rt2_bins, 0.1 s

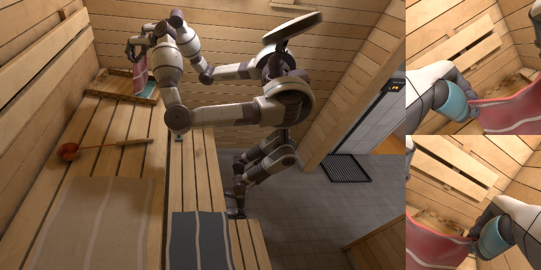R 844 -264 710, 34 4 -94, 94 0 34, 0, tips 20 44 154, 30 64 155, 6 62 155. L 840 -63 712, 33 -4 -94, -94 0 -33, 0, tips 20 -47 154, 30 -66 156, 6 -65 154. Base. Camera 398 991 1230, 1 -72 -69, -99 -11 11

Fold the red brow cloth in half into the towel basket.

0 132 128 124 128 130 128 255 128 128 128 128 128 128 128 128 128 132 128 124 128 129 128 255 128 128 128 128 128 128 128 128 128 128 128 128
